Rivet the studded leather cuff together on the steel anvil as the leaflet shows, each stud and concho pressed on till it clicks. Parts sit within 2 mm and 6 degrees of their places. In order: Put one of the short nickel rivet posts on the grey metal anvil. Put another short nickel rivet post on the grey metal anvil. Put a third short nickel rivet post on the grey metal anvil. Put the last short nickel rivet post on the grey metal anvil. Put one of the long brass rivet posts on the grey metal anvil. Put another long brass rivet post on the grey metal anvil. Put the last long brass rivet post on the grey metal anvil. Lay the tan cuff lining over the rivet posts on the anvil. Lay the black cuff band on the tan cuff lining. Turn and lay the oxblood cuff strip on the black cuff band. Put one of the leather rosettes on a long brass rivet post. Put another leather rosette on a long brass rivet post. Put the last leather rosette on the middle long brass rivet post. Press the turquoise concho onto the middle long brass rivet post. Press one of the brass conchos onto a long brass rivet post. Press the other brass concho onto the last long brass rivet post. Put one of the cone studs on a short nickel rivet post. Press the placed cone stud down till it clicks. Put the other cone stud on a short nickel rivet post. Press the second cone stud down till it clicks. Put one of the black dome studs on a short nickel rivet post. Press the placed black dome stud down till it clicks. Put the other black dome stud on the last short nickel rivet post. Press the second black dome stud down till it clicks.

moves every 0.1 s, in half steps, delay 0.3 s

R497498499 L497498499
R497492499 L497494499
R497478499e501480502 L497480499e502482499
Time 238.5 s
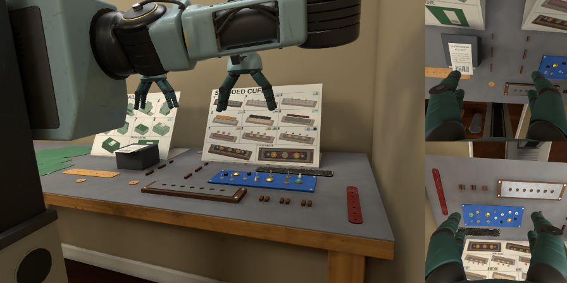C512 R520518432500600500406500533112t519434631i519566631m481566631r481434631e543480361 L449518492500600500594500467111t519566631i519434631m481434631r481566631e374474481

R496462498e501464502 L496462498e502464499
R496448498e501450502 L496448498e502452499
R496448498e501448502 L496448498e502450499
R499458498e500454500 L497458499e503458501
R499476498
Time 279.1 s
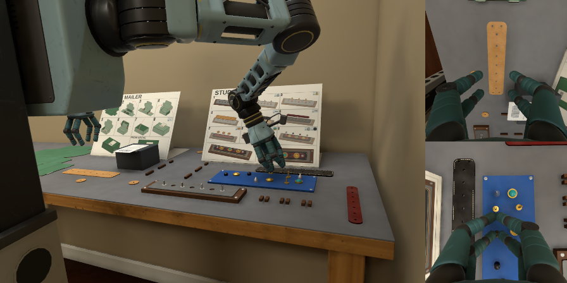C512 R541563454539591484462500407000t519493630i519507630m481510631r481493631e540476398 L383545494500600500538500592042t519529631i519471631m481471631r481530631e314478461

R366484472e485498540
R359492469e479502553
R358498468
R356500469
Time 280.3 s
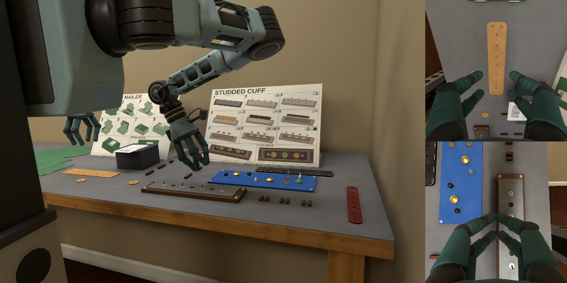C512 R481557442540590484462501407000t519493630i519507630m481510631r481493631e523480424 L382545494500600500538500592042t519529631i519471631m481471631r481530631e314478461

R484522493
R495518496
hold
R502506499
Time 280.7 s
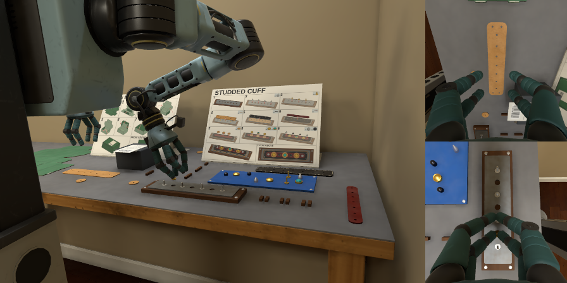C512 R471562440540590484462500408000t519493630i519507630m481510631r481493631e517483429 L382545494500600500538500592042t519529631i519471631m481471631r481530631e314478461

hold
hold
R501500497
hold
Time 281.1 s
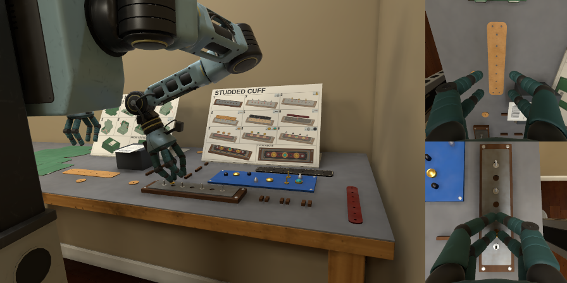C512 R470564439539591484462500408000t519493630i519507630m481510631r481493631e517484429 L382545494501600500538500592042t519529631i519471631m481471631r481530631e314478461

hold
R502502499
R503504498
R503508498
R503508498
R502508499
R501506497
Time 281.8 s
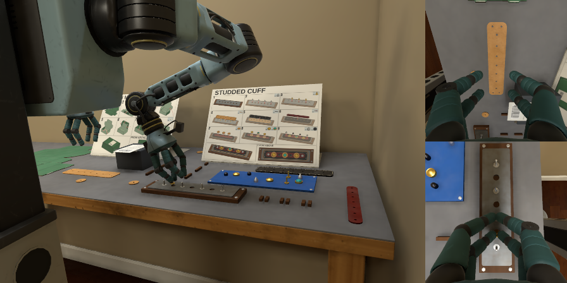C512 R471564440539591484462500408000t519493630i519507630m481510631r481493631e517484429 L382545494501600500538500592042t519529631i519471631m481471631r481530631e314478461

R501504497
hold
hold
hold
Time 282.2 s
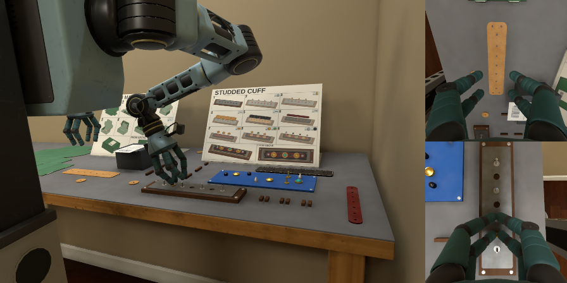C512 R471566439539591484462500408000t519493630i519507630m481510631r481493631e517485429 L382545494500600500538500592042t519529631i519471631m481471631r481530631e314478461

hold
Rt500501500i500498499m500496498r500504498
Rt500497500i500502500m500500499r500499499
Rt500493501i500507501m500504500r500494500
Rt500492500i500508500m500505500r500492500
Ri500506500
Rt500498500
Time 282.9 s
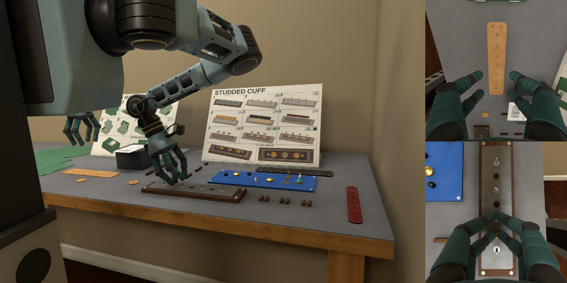C512 R471566439539591484462500408002t519490631i519509631m481511631r481491631e517485429 L382545494500600500538500592042t519529631i519471631m481471631r481530631e314478461

hold
hold
R501492497
R501476497
R508466498
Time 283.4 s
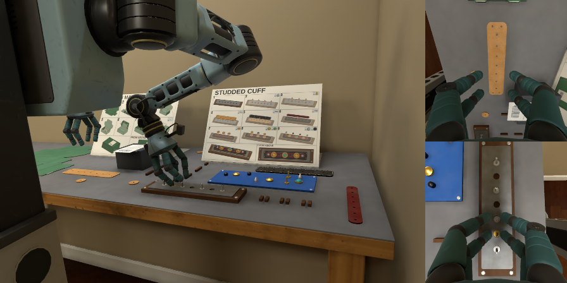C512 R471566439539591484462500408013t519485631i519515631m481515631r481485631e517485429 L382545494500600500538500592042t519529631i519471631m481471631r481530631e314478461

R522464498
R550470497
R584476495
R612484495
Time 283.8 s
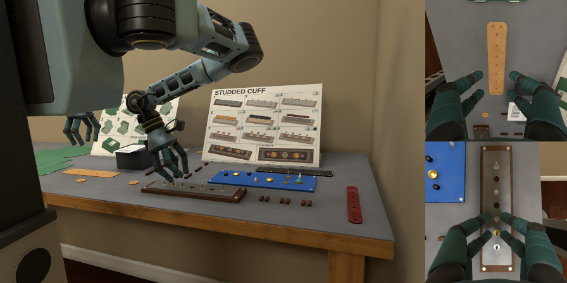C512 R472561439539591484462500408013t519485631i519515631m481515631r481485631e518483428 L382545494501600500538500592042t519529631i519471631m481471631r481530631e314478461

R627490492
R631496492
R631498492
R632498494
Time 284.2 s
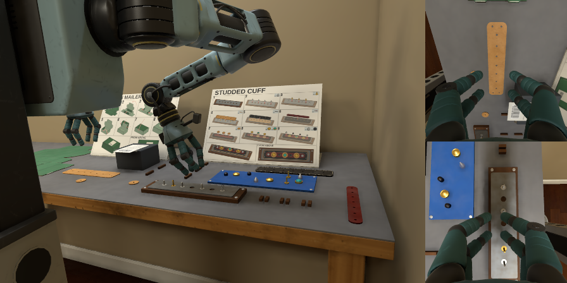C512 R490558439539591484462500408013t519485631i519515631m481515631r481485631e530478418 L382545494501600500538500592042t519529631i519471631m481471631r481530631e314478461

R632498494e542482408
R632500494e533484412
R632500494
R632500494
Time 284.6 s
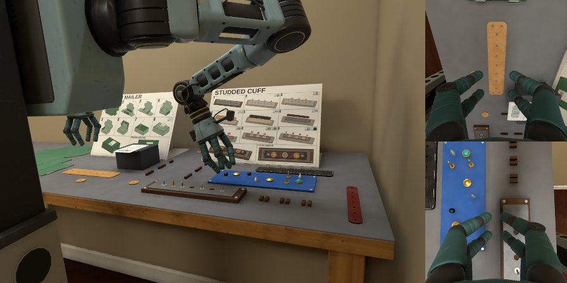C512 R512558438538591484462500408013t519485631i519515631m481515631r481485631e539475401 L382545494501600500538500592042t519529631i519471631m481471631r481530631e314478461

R632502494e512508424
R625504493e509512438
R613508494
R591510496
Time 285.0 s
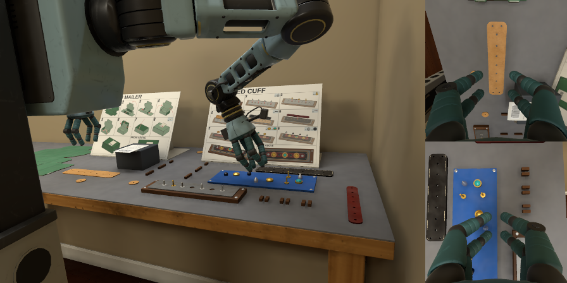C512 R534558438538591484462500408013t519485631i519515631m481515631r481485631e543474387 L383545494500600500538500592042t519529631i519471631m481471631r481530631e314478461

R563514496
R537514499
R516516499
R504514500
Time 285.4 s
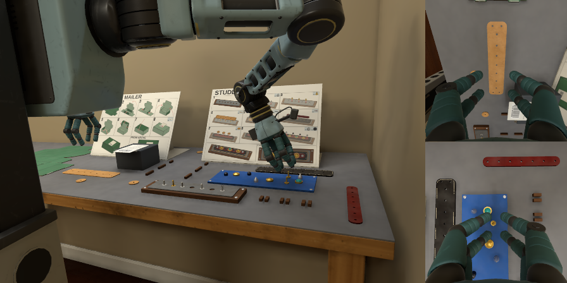C512 R548560437538591484462500408013t519485631i519515631m481515631r481485631e544475380 L383545494500600500538500592042t519529631i519471631m481471631r481530631e314478461

R501510497
hold
R499502498
hold
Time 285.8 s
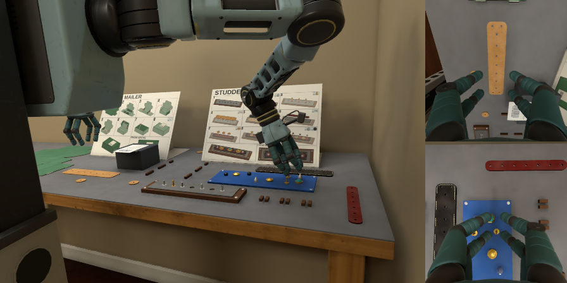C512 R550563437539591484462500408013t519485631i519515631m481515631r481485631e544476381 L383545494500600500538500592042t519529631i519471631m481471631r481530631e314478461

hold
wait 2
R499508498
R497516499
R497520499
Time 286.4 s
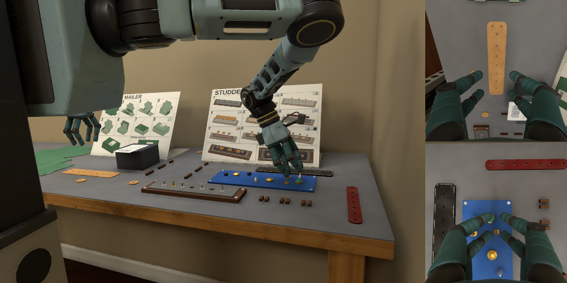C512 R550563437539591484462500408013t519485631i519515631m481515631r481485631e544476381 L383545494500600500538500592042t519529631i519471631m481471631r481530631e314478461

R497518499
R499514498
R499510498
R499506498
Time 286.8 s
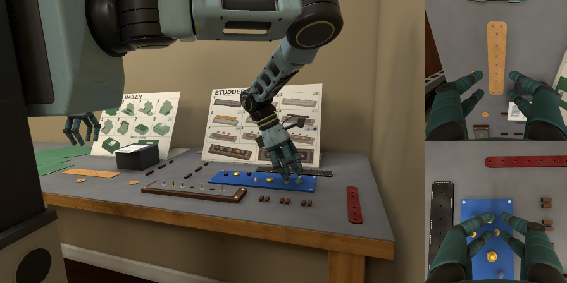C512 R550566437539591484462500408013t519485631i519515631m481515631r481485631e544477382 L383545494500600500538500592042t519529631i519471631m481471631r481530631e314478461

hold
hold
hold
hold
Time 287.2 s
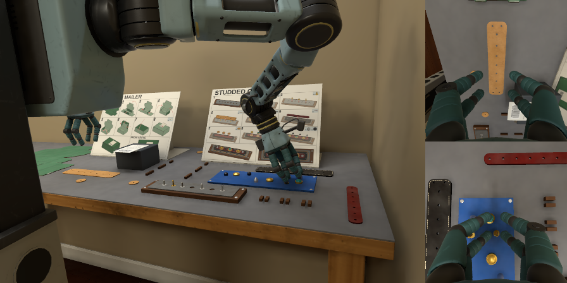C512 R550567437539591484462500408013t519485631i519515631m481515631r481485631e544477383 L383545494500600500538500592042t519529631i519471631m481471631r481530631e314478461

Rt500505500i500496500m500496500r500505500
R500498496
Rt500505500i500496500m500496500r500505500
R500496496t500505500i500496500m500495500r500505500
R499482498t500505500i500496500r500505500
R497466499t500505500i500496500m500495500r500505500
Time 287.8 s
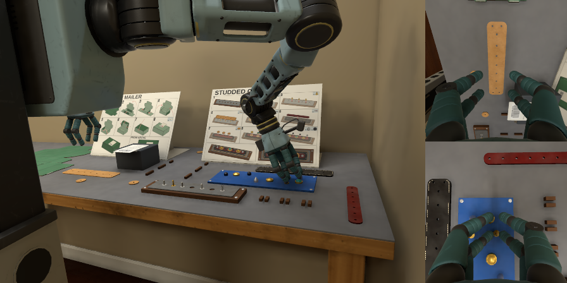C512 R550567437539591484462500408004t519491631i519511631m481511631r481489631e544477382 L383545494500600500538500592042t519529631i519471631m481471631r481530631e314478461

R487456498t500503500i500496500m500501500r500501500
R472456496t500501500i500498500m500497499r500503499
R440462495t500503498i500495498m500494497r500507497
R410466495
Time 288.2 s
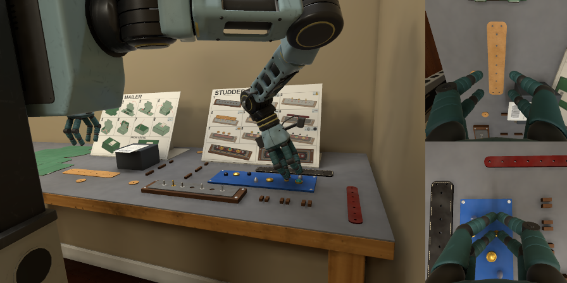C512 R549563437539591484462500408000t519495631i519508631m481510632r481491632e544476381 L383545494500600500538500592042t519529631i519471631m481471631r481530631e314478461

R385478493t500504498i500494497m500493497r500507497e496494540
R374486493i500495498m500493498e494492555
R370494491
R369498489
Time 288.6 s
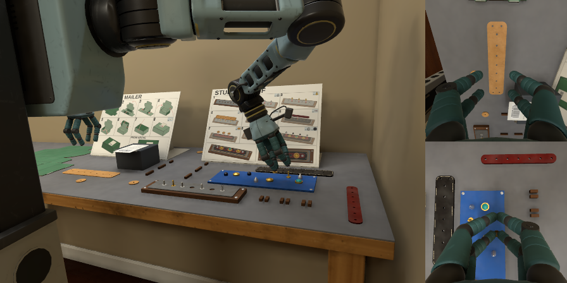C512 R537557436539591485462501407000t519495631i519507631m481509631r481492632e544475382 L383545494500600500538500592042t519529631i519471631m481471631r481530631e314478461

R367500490
R367502490t500503499
R368504492i500496498
R370508491
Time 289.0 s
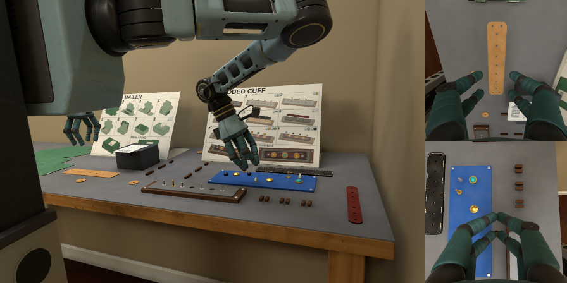C512 R515557435540590484462501407000t519495631i519508631m481509632r481492632e542475394 L383545494500600500538500592042t519529631i519471631m481471631r481530631e314478461

R382514491e447522596
R399520492e447526582
R428524493
R455526495
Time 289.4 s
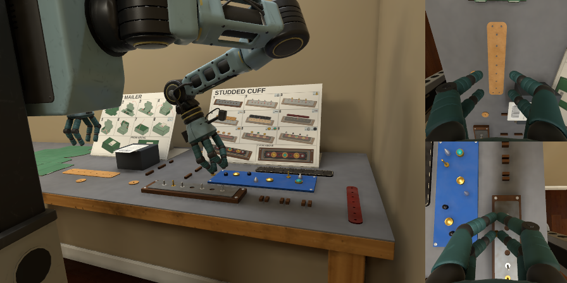C512 R494558434540590484462501407000t519495631i519508631m481509632r481492632e535479410 L382545494500600500538500592042t519529631i519471631m481471631r481530631e314478461

R479524496t500502498i500496498
R492520498
R498514497t500502499
R499508498
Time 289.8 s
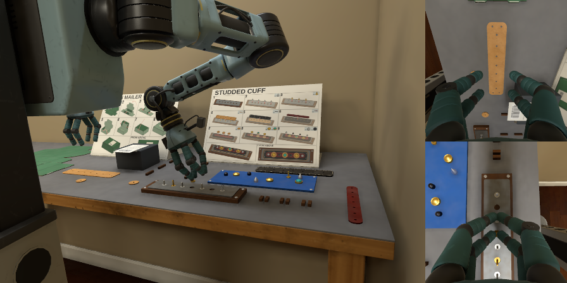C512 R485562434540590484462500408000t519495631i519508631m481509632r481492632e529483417 L382545494500600500538500592042t519529631i519471631m481471631r481530631e314478461

R501504497
hold
hold
hold
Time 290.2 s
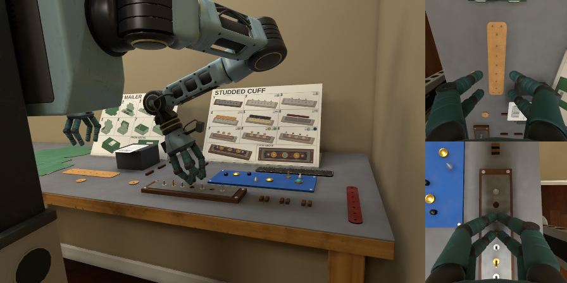C512 R484564433539591484462500408000t519495631i519508631m481509632r481492632e529484418 L382545494500600500538500592042t519529631i519471631m481471631r481530631e314478461

hold
R500502500
R500504500
R500506500t500502499
R501508497i500497498
R501508497
R501508497
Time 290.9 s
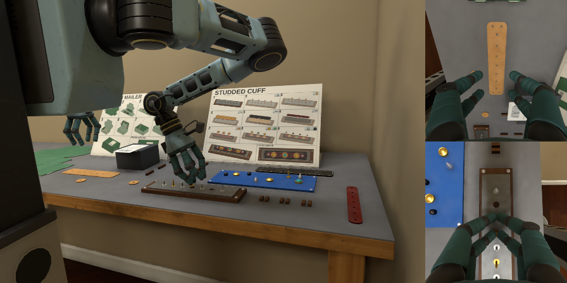C512 R484564434539591484462500408000t519495631i519508631m481509632r481492632e528484418 L382545494500600500538500592042t519529631i519471631m481471631r481530631e314478461

Ri500497499
hold
hold
hold
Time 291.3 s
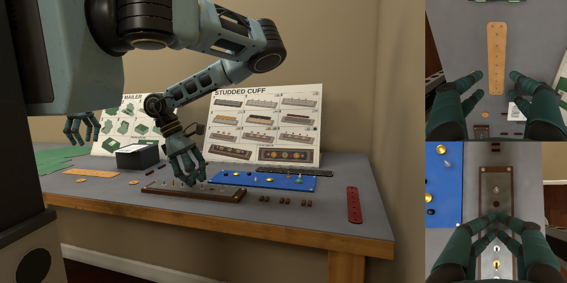C512 R484566434539591484462500408000t519495630i519508630m481509632r481492632e528485418 L382545494500600500538500592042t519529631i519471631m481471631r481530631e314478461

hold
Rt500501500i500497499m500495498r500506498
Rt500496500i500502500m500499499r500500499
Rt500490500i500507500m500505499r500495499
Rt500490501i500508501m500506500r500493500
Rm500506500r500493500
Rt500497500m500503500r500496500
R501490497i500501500
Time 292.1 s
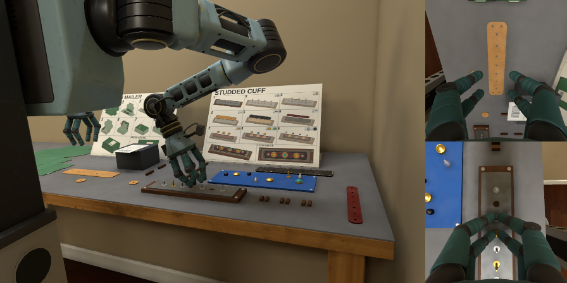C512 R484566434539591484462500408007t519488631i519512630m481511631r481490631e528485418 L382545494500600500538500592042t519529631i519471631m481471631r481530631e314478461

R501476497
R509466499t500501500
R523464502i500499500
R550470509
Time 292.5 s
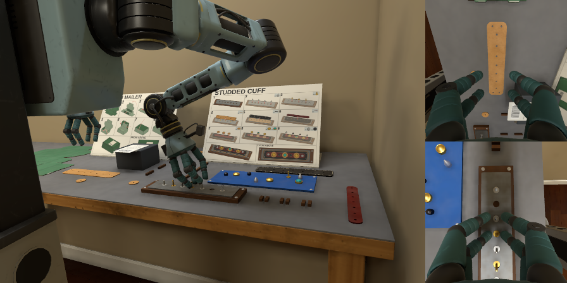C512 R484565434539591484462500407016t519484631i519516631m481515631r481485631e529484418 L382545494500600500538500592042t519529631i519471631m481471631r481530631e314478461

R586476518
R613484524
R629490526
R634496528
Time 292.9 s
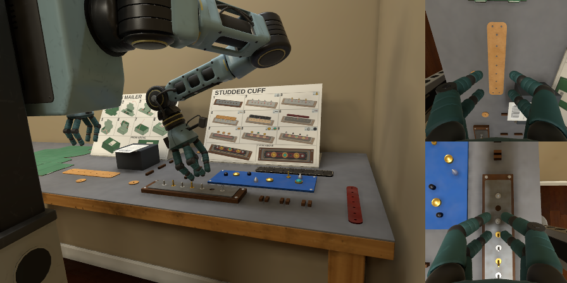C512 R489560435539591484462500408014t519485631i519515631m481515631r481485631e533480412 L382545494501600500538500592042t519529631i519471631m481471631r481530631e314478461

R634498528e527482434
R634498528e521482442
R634498528
R634498528
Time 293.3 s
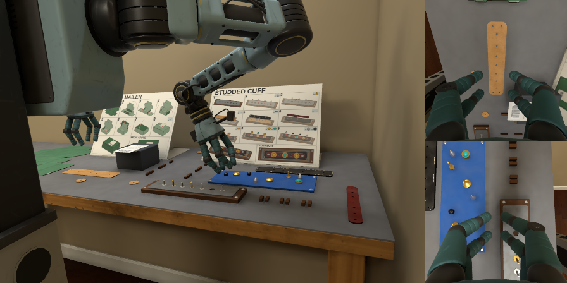C512 R513558440538591484462500408014t519485631i519515631m481515631r481485631e540476399 L383545494500600500538500592042t519529631i519471631m481471631r481530631e314478461

R634502528
R627504527
R616508525
R591510519
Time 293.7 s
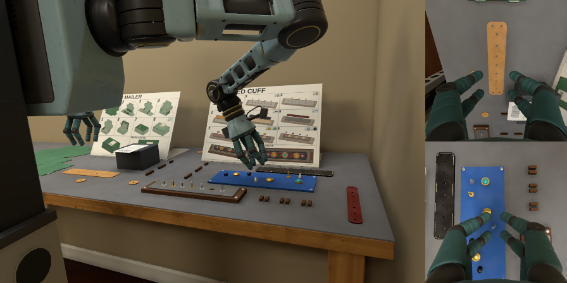C512 R532558444538591484462499408014t519485631i519515631m481515631r481485631e543475391 L383545494500600500538500592042t519529631i519471631m481471631r481530631e314478461

R564512512
R537514507
R518516503
R506514501
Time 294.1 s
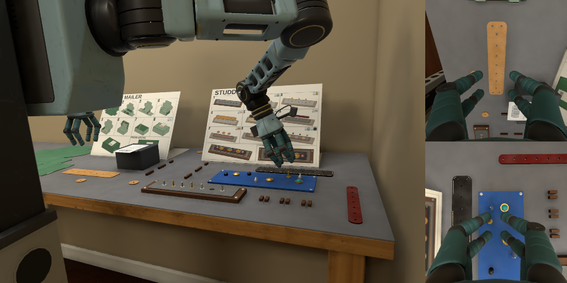C512 R552560449538591484462499408014t519485631i519515631m481515631r481485631e543475390 L383545494500600500538500592042t519529631i519471631m481471631r481530631e314478461

R500510500
R499506498
hold
hold
